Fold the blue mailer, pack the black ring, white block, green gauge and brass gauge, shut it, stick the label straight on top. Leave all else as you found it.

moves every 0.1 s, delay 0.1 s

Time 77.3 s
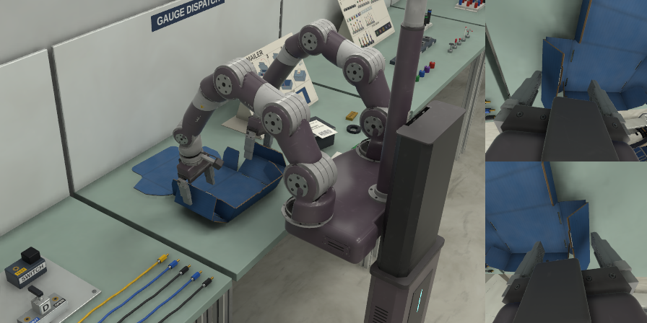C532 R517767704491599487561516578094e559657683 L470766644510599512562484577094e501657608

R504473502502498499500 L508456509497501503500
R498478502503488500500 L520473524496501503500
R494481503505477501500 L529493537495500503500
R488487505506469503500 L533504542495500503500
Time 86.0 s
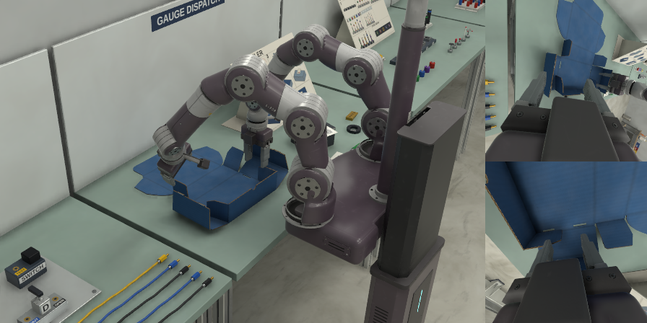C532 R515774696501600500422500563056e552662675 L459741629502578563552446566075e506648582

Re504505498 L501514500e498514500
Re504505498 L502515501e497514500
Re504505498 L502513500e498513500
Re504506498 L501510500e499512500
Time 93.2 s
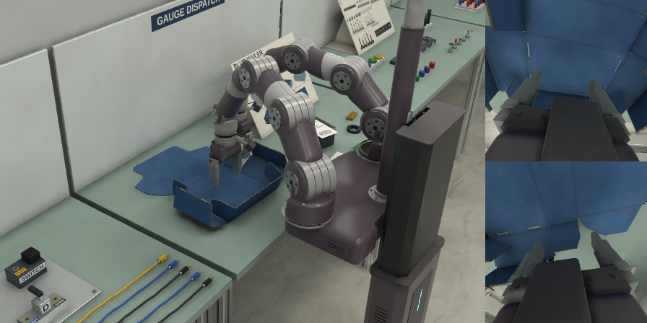C532 R497778717496600503422495562094e544677685 L490776670501600500564500577094e513669630

R501512499 L500530499
R500505499500500500500 L500523499
L501516499
L501511499
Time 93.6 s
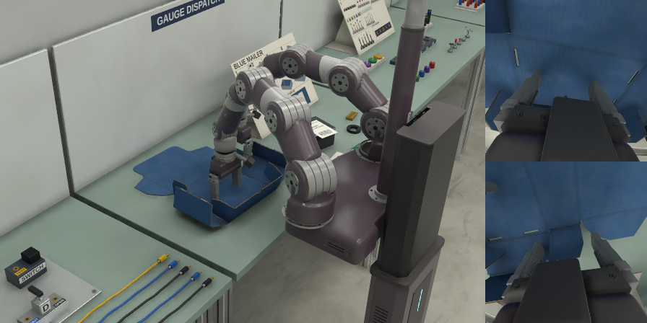C532 R497783717496600503422495562094e543679686 L490789670501600500564500577094e511677633

R503498497 L501508499
R507499494 L501508499
R509498492 L501509499
R508495493
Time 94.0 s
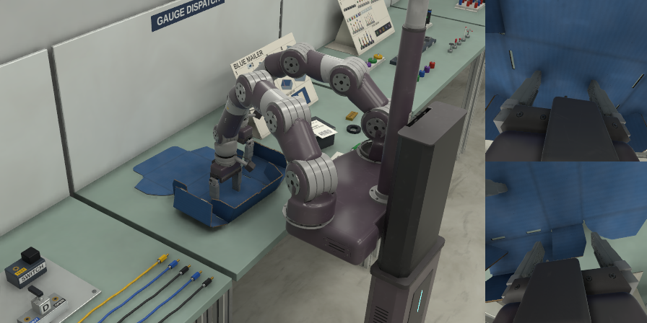C532 R499782715496600503422494562094e544677685 L490790670500600500564500577094e511678633

R507491493
R508488490
R510486486
R513485483498500498500
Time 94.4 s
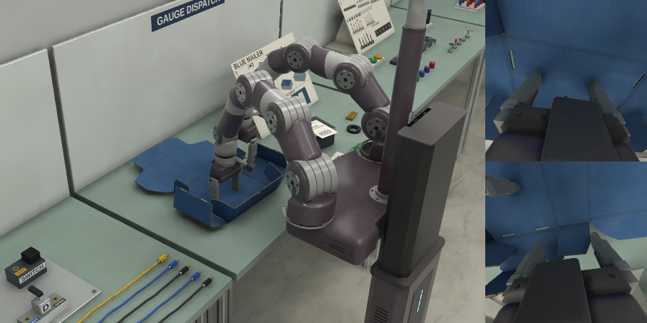C532 R501778712495600504422493562094e546673683 L490790670500600500564500577094e511678633

R512489485498500497500
R505494494
R501499499
R499500500499500499500
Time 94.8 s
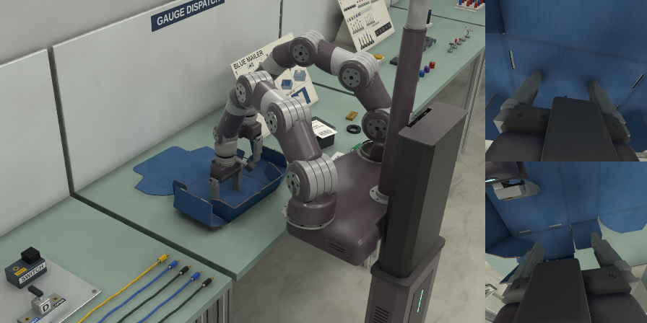C532 R506774707497600503422495562094e549667680 L490790670500600500564500577094e511678633

hold
hold
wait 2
R499500501
hold
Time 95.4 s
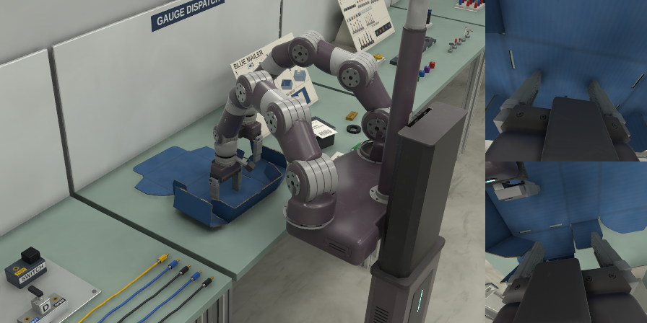C532 R505774707497600502422496563094e548667680 L490790670500600500564500577094e511678633

hold
hold
R487501510
R475504520
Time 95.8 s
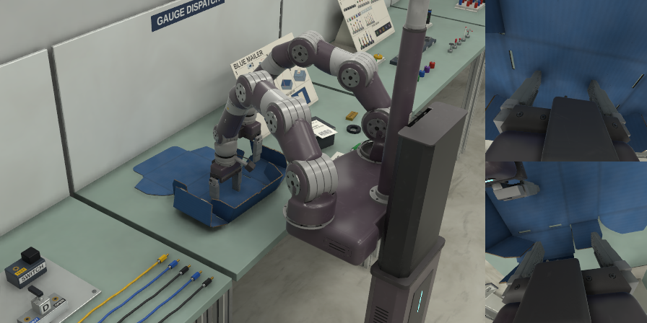C532 R504774708497600502422496563094e548668680 L490790670500600500564500577094e511678633

R476509520
R484514515
R494520509
R501523503
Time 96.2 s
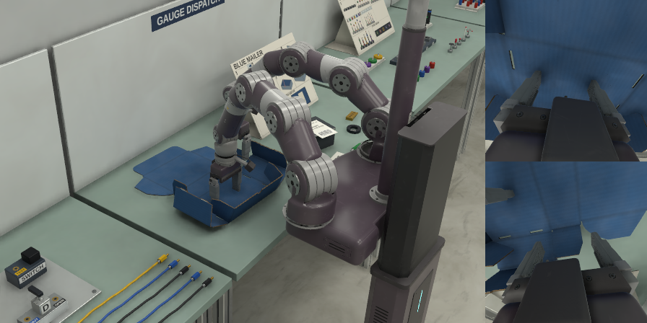C532 R496779715498600502422497563094e543678685 L490790670500600500564500577094e511678633

R505516498
R506507495
R507502494
R506500495
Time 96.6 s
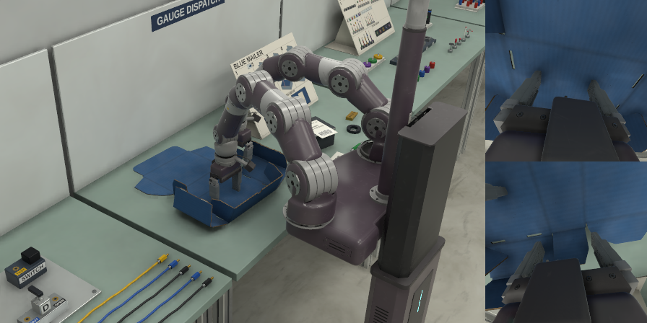C532 R498785714497600502422496563094e543681685 L490790670500600500564500577094e511678633

R504499497
hold
R501501499
hold
R501500499
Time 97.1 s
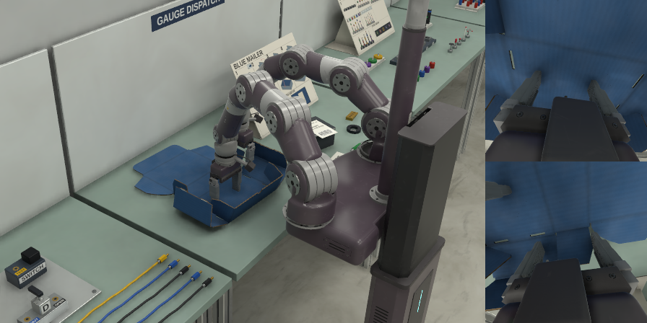C532 R499785713497600503422496563094e543680685 L490790670500600500564500577094e511678633

R503498498
R504495496
R506492494500500500500
R507490492500500500500
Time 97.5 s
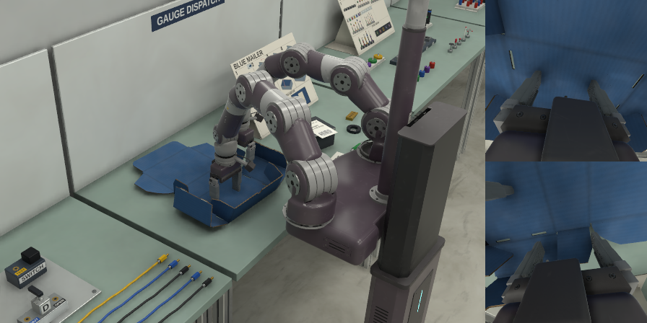C532 R500783713496600503422494563094e544677684 L490790670500600500564500577094e511678633

R510488489500500500500
R513487486
R515487484498500497500 L500510499500499500500
R515488484496499495500
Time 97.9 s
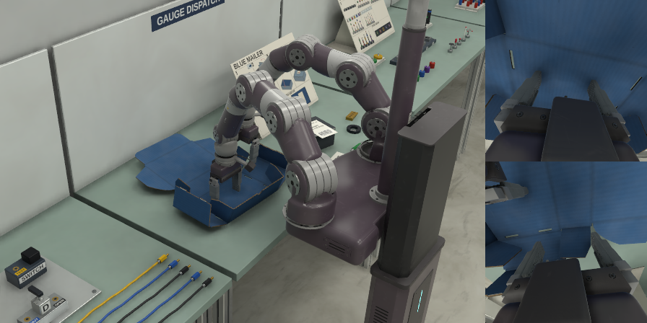C532 R503776708494600504422493562094e548669680 L490790670500600500564500577093e511678633

R511495489
R502498498
hold
hold
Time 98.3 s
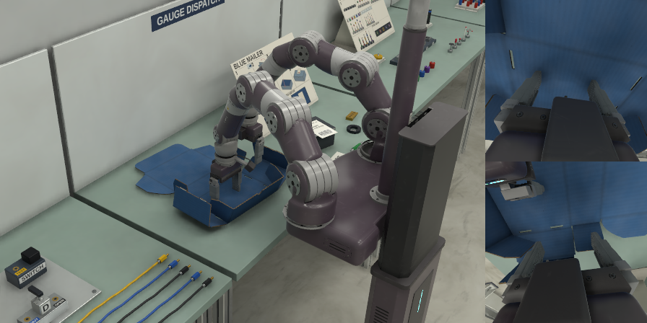C532 R506775705498600502422497562094e548667680 L490790670500600500564500577093e511678633

hold
hold
R486500511500504500500
R473501521501509501500
R472507523501512501500
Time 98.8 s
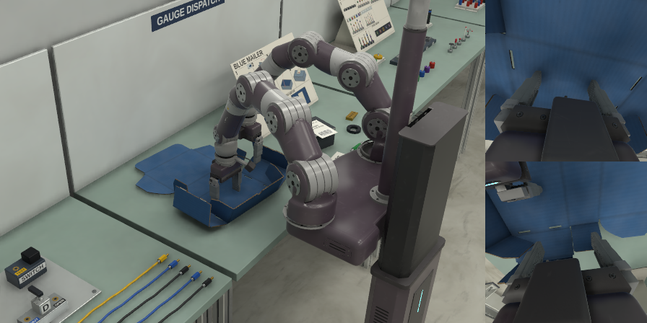C532 R504775707498600501423497564094e547669681 L490790670500600500564500577093e511678633

R477513519501512500500
R488519510501510500500
R499523502500507501500
R505517498
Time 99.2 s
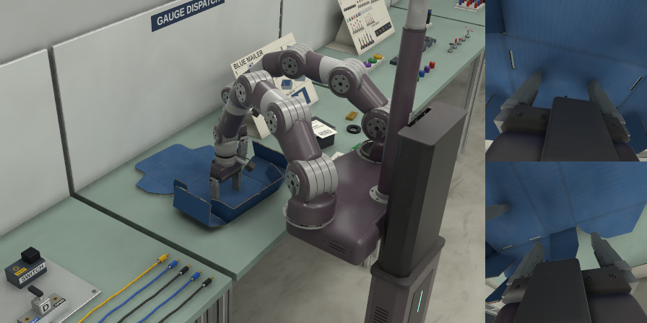C532 R495780715498600503435497576094e542680685 L490790670500600500564500577093e511678633

R507508495
R508503494501500500500
R507502494
R505498496
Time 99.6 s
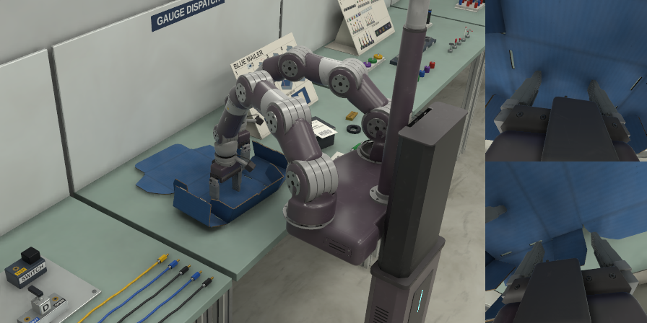C532 R498785713497600503437496578094e542680684 L490790670500600500564500577093e511678633

R503495497
R503492497500500500500
R504492496501500501500
R503494497
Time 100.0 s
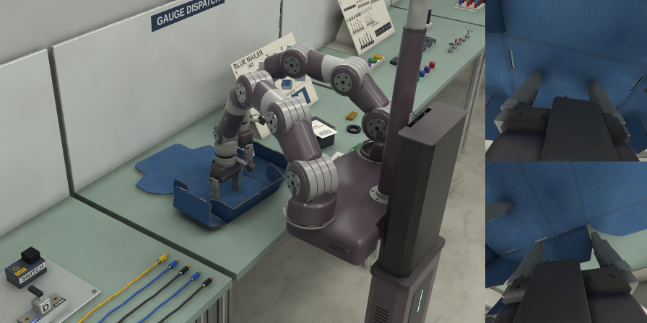C532 R500782711497600504437495578094e544676683 L490790670500600500564500577093e511678633

hold
hold
hold
R498504500499502499500
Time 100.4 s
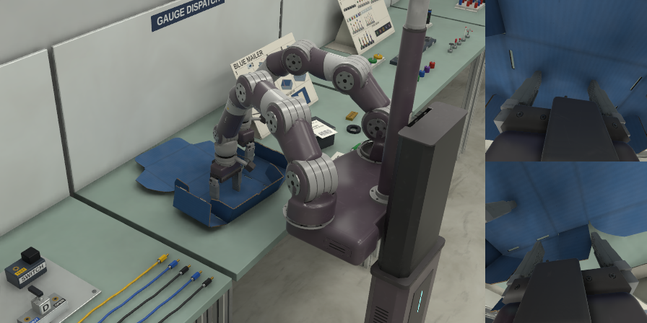C532 R500781711496600504437494578094e544675682 L490790670500600500564500577093e511678633

R497506500498504498500 L500511499499499501500
R499505499
R502503497
R505499495500500500500
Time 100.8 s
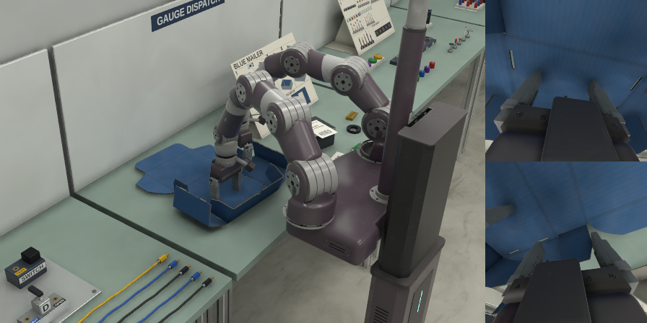C532 R499782711497600504440495580094e543677683 L490790670500600500564500577093e511678633

R507495493501500500500
R509493491500499500500
R510491490499498499500
R512491489497496497500
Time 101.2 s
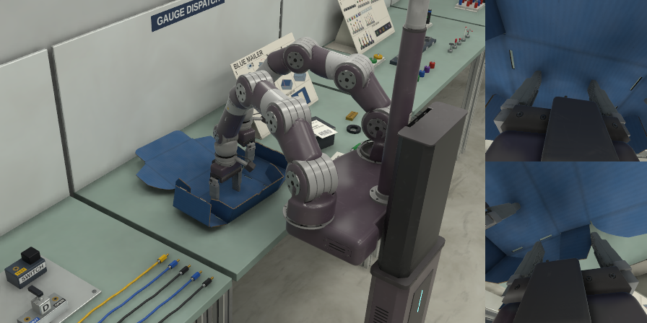C532 R501779709495600506439492579094e545673681 L490790670500600500564500577093e511678633

R512492489497495497500
R510496492
hold
R503503497498500497500
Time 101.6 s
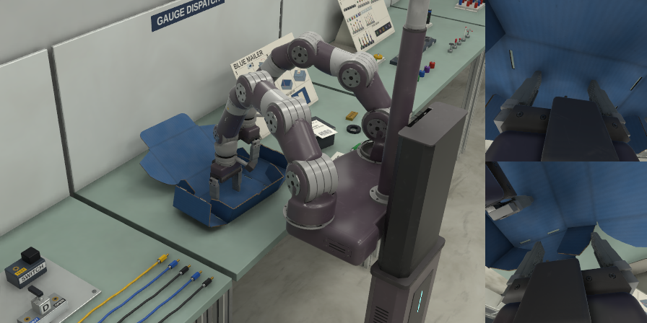C532 R504775706496600505435494576094e548668679 L490790670500600500564500577093e511678633

R503503498
hold
R504503497
R509499493497498497500
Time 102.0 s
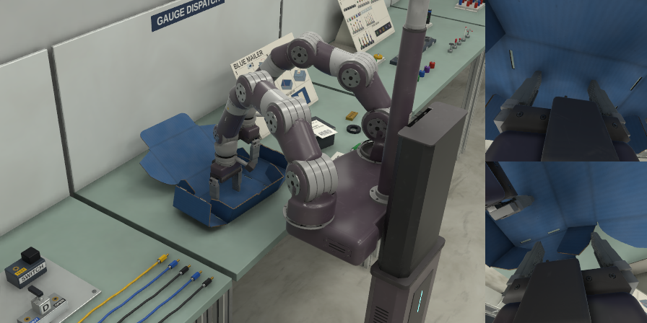C532 R504775706496600504435494575094e548668679 L490790670500600500564500577093e511678633

R514495488495494496500
R518495485494492495500
R520496484494491493500
R521498483492490491500
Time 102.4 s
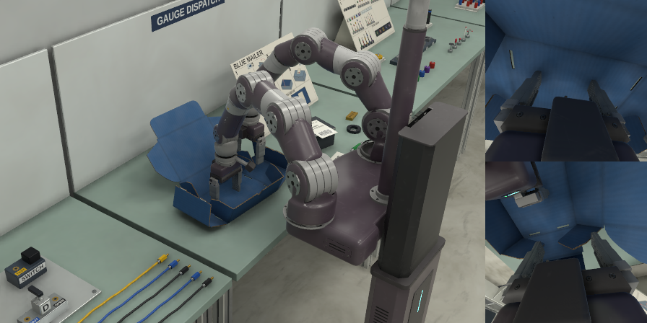C532 R511772700501600499427502568094e550664677 L490790670499600500564500577093e511678633

R521499483491490490500
R521503484492491491500
R519505486494492493500
R512504491496495495500
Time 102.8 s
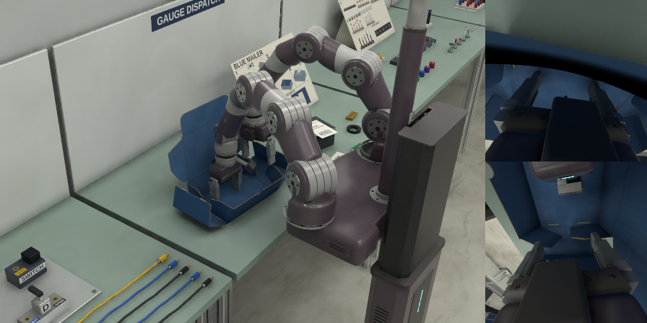C532 R519772694513599491419516556094e551663677 L490790670499600500564500577093e511678633

hold
hold
R502503499
R502503499499500499500
R504505499502499502500
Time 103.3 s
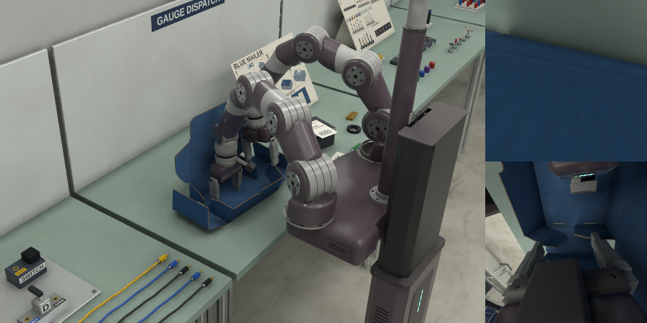C532 R520772693514598490418517555094e551663677 L490790670499600500564500577093e511678633

R505506499504499506500
R501505499505503507500
R496504501504507506500
R494505500503507504500
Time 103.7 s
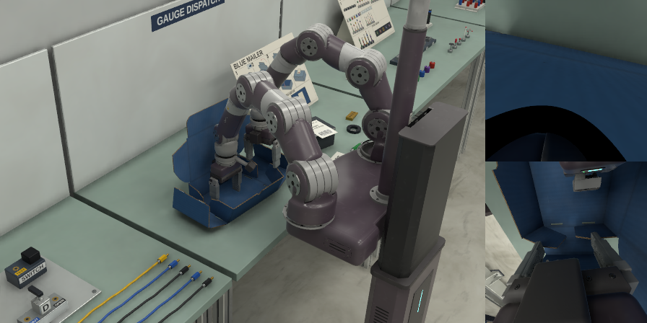C532 R520772693504600497419505558094e554659675 L490790670499600500564500577093e511678633

R495506500502507503500
R497507500
R499507500501501501462
hold
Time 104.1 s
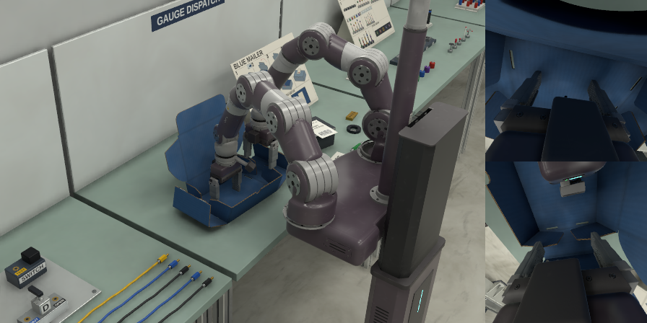C532 R518772694500600500423500564094e554659674 L490790670499600500564500577093e511678633

hold
hold
hold
hold
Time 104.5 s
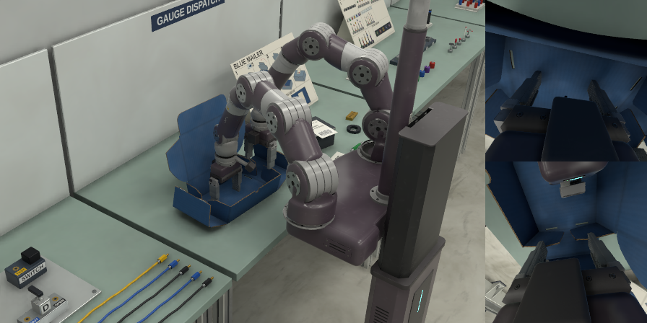C532 R518773693499600500423499564055e554660674 L490790670499600500564500577093e511678633

L500509498
R499504501499502499500 L500496498
R499506501 L500479496
R499505500500501500500 L499457497
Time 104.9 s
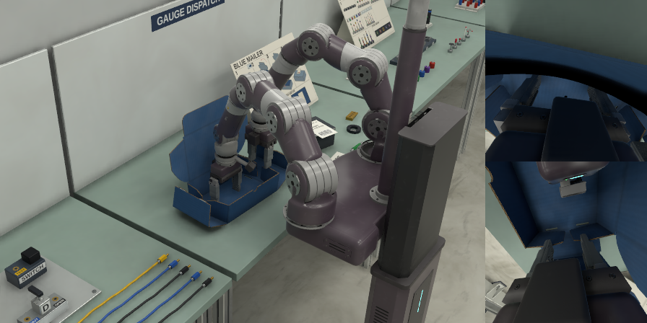C532 R518773694500600500424500565055e554660674 L490789669500600499564501577094e511677633

R501505499500501500500 L499445496
L498441495500500500500
L496441494502500499500
L490447486509499498500
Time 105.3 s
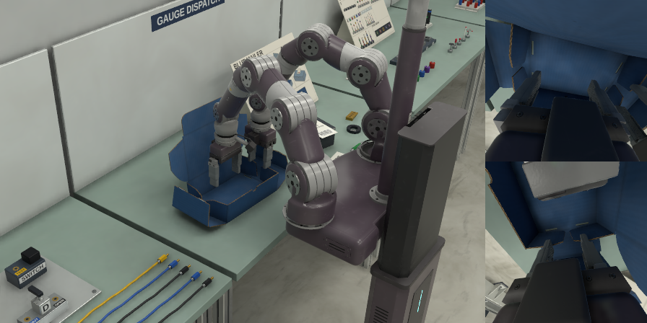C532 R518774694499600500425499566055e554660674 L489768668499600500564501577094e515662625

L482455476516498498481
L473467467518497498500
L468479460518497497500
L466486457519497497500
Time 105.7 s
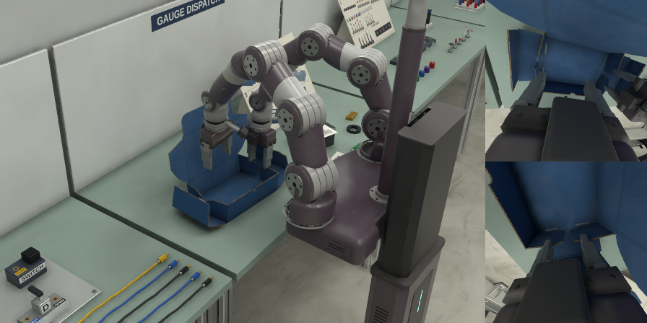C532 R518773694499600500425499566055e554660674 L480747656501597525561480577075e515645602

L466487457519497498500
L466487458518497498500
L467488459517498497500
L473490467515499498500
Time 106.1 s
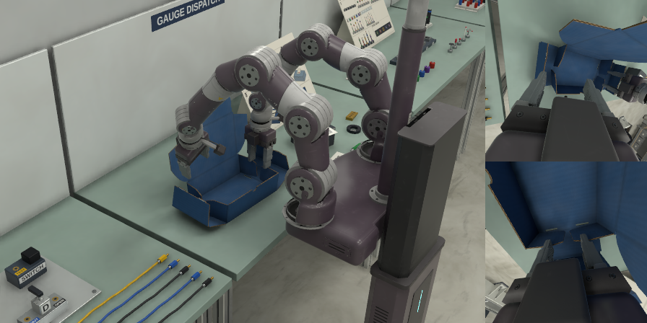C532 R518773694499600500425499566055e554660674 L466742637503585552557456569075e509646586

L482493477511499499500
L491496488505499499500
hold
hold
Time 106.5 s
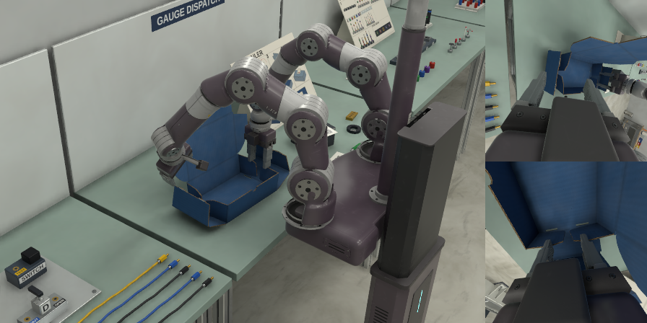C532 R517773694500600501425499566055e554660674 L459739628504577563555445563075e506648581

hold
hold
hold
L501500501
L500500502
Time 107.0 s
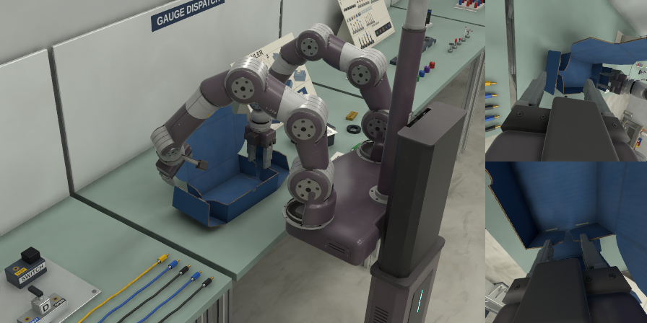C532 R517773694499600500425499566055e554660674 L459739628504578563555445563075e506648581

hold
L501500501
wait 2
R501505500
L501503500
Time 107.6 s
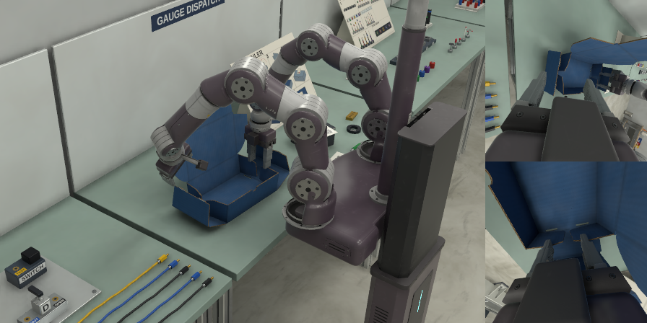C532 R517774694499600500425499566055e554660674 L459739628504578563555445563075e505648581

Re501506500 L501507500e500507500
R501504500e503508498 L500510501e501512500
Re504509498 L500512501e501514500
Re504510498 L501514500e500515500
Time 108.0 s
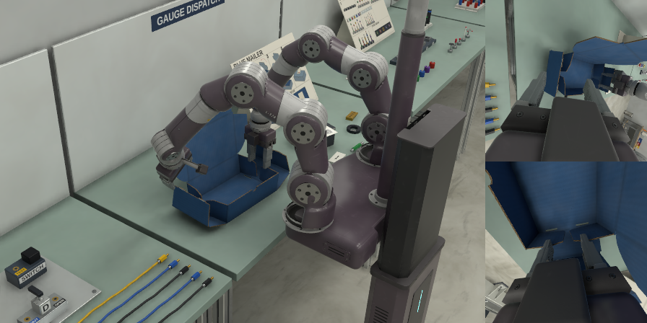C532 R517773694499600501425499566055e556661673 L459744628504578563555445563075e505652581

Re505511497 L501517500e500517500
Re505511497 L501518501e500519500
Re505511498 L501519501e500519500
Re505511498 L501519500e499519500
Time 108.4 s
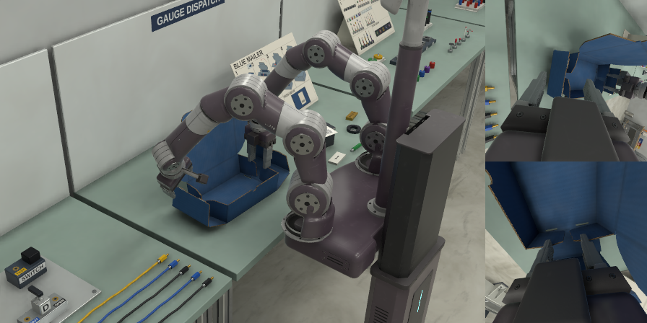C532 R517773694499600501425499566055e559665671 L459752628504578563555445563075e505660581

Re505512498 L500519500e499519500
Re505512498 L500518500e500518500
R501505500e504512498 L501516500e501517500
Re504512498 L501513501e502515500
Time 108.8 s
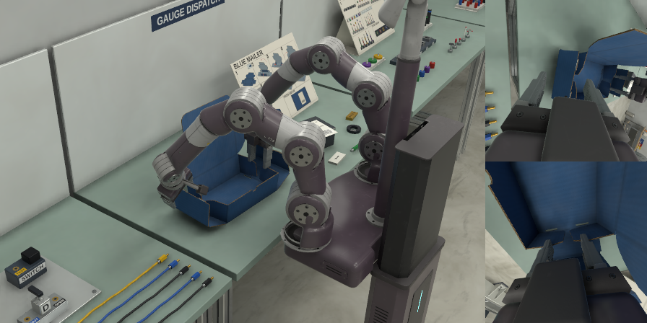C532 R517773694499600501425499566055e562669669 L459760628504578563555445563075e505669581

Re503511498 L500511501e501513500
Re501509500 L500508500e501509500
Re499506501 L501504500e500505500
hold
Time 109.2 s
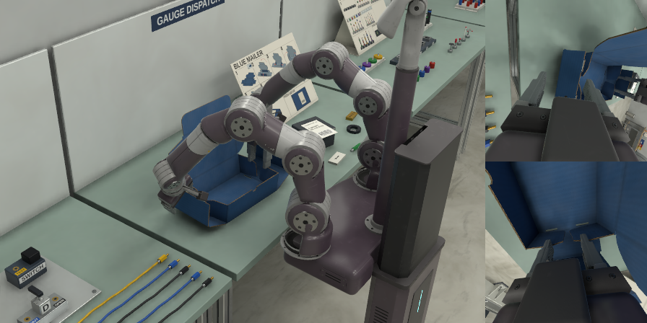C532 R517773694499600501425499566055e564671668 L459764628504578563555445563075e505673581

hold
R501506500 L495513499502501498500
L490526498504502496500
L495532501505501495500
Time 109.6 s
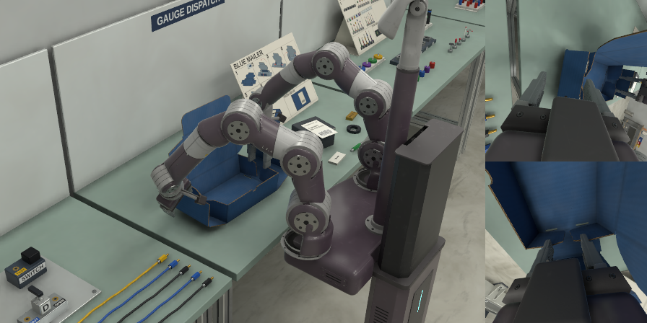C532 R517773694499600501425499566055e564671668 L457768628507576564554443561075e503675581

L505532508504501496519
L521522522502502496500
L533511534499503495500
L530503531
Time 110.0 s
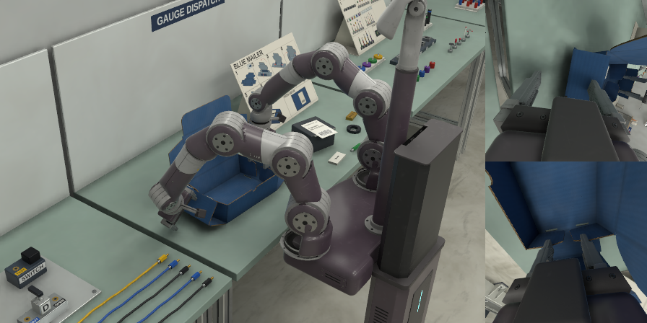C532 R517774693499600501425499566055e564671668 L464780636516573567552436557094e496684586

L521499521
L514497513499501499500
L509493508
L507486507499501500500
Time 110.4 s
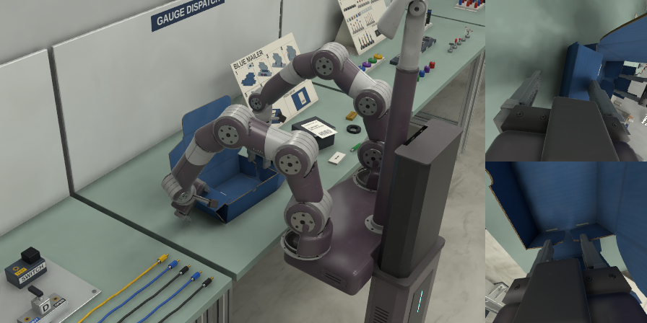C532 R517774693500600500425499566055e564671668 L470778643517573567551436557094e500682590

L507481507499501499500
L509481510499502499500
L511482513499502499500
L514486515500501498500
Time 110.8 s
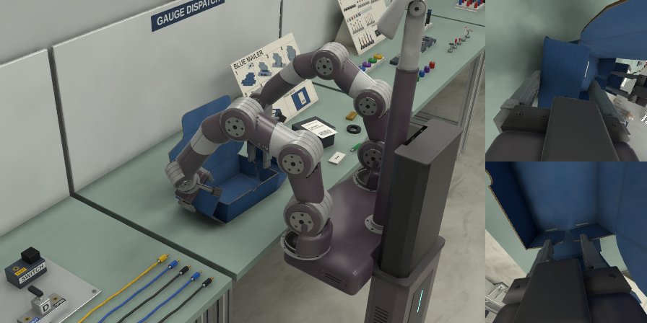C532 R517774694499600501425499566055e564671668 L474770647520574565551436557094e505676591

L514489516501501498500
L513494515
L511498512500501499500
L507500507
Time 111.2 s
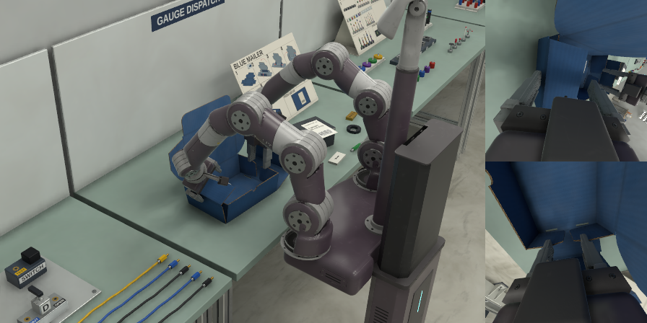C532 R517774693499600501425499566055e564671668 L478767653521573565551435557094e507675593

L504500503500500499476
hold
hold
hold
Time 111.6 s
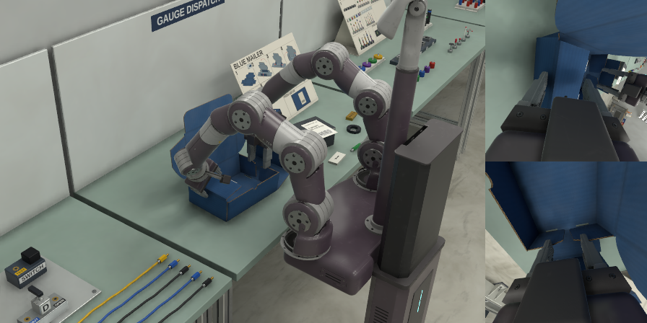C532 R517774694499600501425499566055e564671668 L480767654522573565550435557070e508674593

L500501501500500500485
L498505498497501503500
L496510496493501506494
L496512497489500509500
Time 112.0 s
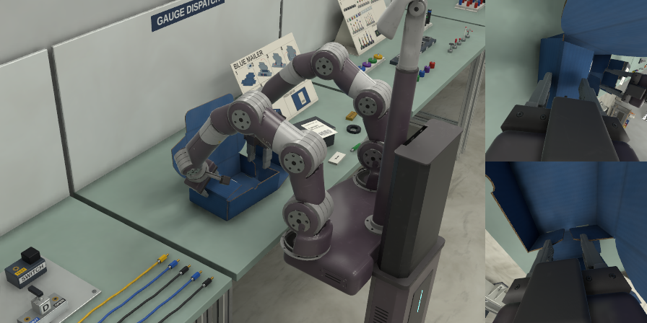C532 R517774693499600501425499566055e564671668 L478769652519577560554440559050e508674594

L498512499487500511500
L498511501489500512500
L498511502490499512496
R502506500 L497515503490498516500
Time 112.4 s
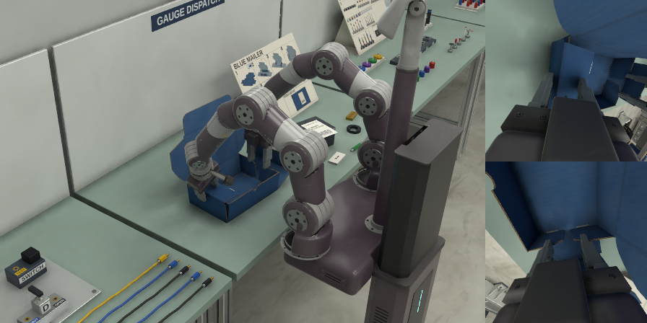C532 R517774693499600501425499566055e564671668 L477774652505589546562461569046e512673598

L496520504491497522500
L495524504491497525500
L495522503492498525484
L495511499498499521500
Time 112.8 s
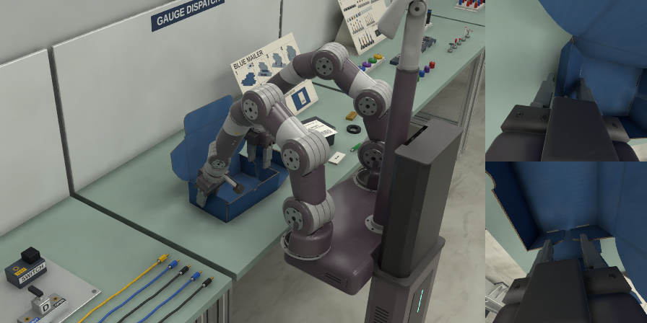C532 R517774694500600500425500566054e564672668 L475783655472590534567493574030e517674606

L495504494503499516497
Re498502501 L493500494508499514500e517518481
Re498501501 L491499497510500512500e512517483
L493501498506500507500
